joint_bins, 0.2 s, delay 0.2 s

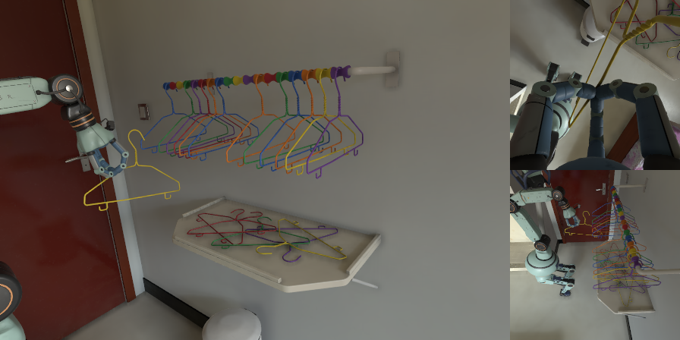R joints 5 -32 105 -1 75 87, 304 -32 269, 32 -7 -94, -4 -100 6, 0, tips 0 -8 132, 6 6 133, -5 6 133. Torso joints 92. Base. Camera -114 -880 490, 75 61 -27, 61 -79 -7

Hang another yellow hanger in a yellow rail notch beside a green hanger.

125 148 100 128 133 131 19 128 128 128 128 128 128 128 128 128 128 128 128 128
